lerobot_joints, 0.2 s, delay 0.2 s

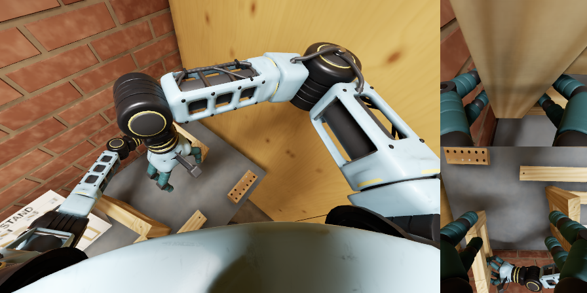R joints 93 3 -84 110 95 -95 -26, 290 77 1225, 0 0 -100, -67 74 0, 84, tips 19 -50 131, 19 50 131, -19 50 131, -19 -50 131. L joints 19 32 -27 67 113 -27 -8, 632 218 1011, 75 -57 -33, -65 -73 -22, 56, tips 18 38 131, 19 -35 131, -19 -37 131, -19 36 131. Torso joints 914. Base. Camera 123 -7 1598, 51 -7 -86, -13 -99 0
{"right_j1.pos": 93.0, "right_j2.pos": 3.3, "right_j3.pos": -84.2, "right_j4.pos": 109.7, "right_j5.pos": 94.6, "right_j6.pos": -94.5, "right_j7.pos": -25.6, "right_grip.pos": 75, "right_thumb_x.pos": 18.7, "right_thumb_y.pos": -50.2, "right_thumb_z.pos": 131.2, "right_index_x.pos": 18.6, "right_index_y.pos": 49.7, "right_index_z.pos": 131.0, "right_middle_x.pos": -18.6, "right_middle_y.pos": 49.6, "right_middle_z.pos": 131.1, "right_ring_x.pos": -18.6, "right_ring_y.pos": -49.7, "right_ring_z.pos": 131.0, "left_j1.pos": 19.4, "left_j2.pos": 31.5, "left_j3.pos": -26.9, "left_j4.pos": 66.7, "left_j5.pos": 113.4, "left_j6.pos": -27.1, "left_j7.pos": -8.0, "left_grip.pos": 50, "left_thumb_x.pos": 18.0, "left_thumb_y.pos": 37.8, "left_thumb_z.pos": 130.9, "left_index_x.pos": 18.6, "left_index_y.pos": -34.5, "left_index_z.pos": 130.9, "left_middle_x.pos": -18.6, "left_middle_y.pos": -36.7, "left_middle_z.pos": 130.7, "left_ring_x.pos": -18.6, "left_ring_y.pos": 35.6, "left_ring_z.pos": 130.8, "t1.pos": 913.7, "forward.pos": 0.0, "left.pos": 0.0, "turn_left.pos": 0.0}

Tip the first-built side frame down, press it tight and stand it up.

{"right_j1.pos": 93.0, "right_j2.pos": 3.3, "right_j3.pos": -84.2, "right_j4.pos": 110.0, "right_j5.pos": 94.5, "right_j6.pos": -94.5, "right_j7.pos": -25.4, "right_grip.pos": 75, "right_thumb_x.pos": 18.7, "right_thumb_y.pos": -50.4, "right_thumb_z.pos": 130.9, "right_index_x.pos": 18.6, "right_index_y.pos": 50.1, "right_index_z.pos": 131.0, "right_middle_x.pos": -18.6, "right_middle_y.pos": 50.4, "right_middle_z.pos": 130.8, "right_ring_x.pos": -18.6, "right_ring_y.pos": -49.7, "right_ring_z.pos": 130.9, "left_j1.pos": 25.4, "left_j2.pos": 32.7, "left_j3.pos": -35.3, "left_j4.pos": 56.9, "left_j5.pos": 110.7, "left_j6.pos": -25.5, "left_j7.pos": 13.3, "left_grip.pos": 37, "left_thumb_x.pos": 18.5, "left_thumb_y.pos": 5.5, "left_thumb_z.pos": 121.9, "left_index_x.pos": 16.6, "left_index_y.pos": 7.4, "left_index_z.pos": 113.9, "left_middle_x.pos": -20.6, "left_middle_y.pos": 9.6, "left_middle_z.pos": 111.7, "left_ring_x.pos": -20.6, "left_ring_y.pos": -9.9, "left_ring_z.pos": 111.9, "t1.pos": 914.0, "forward.pos": -0.3, "left.pos": 0.0, "turn_left.pos": 0.0}
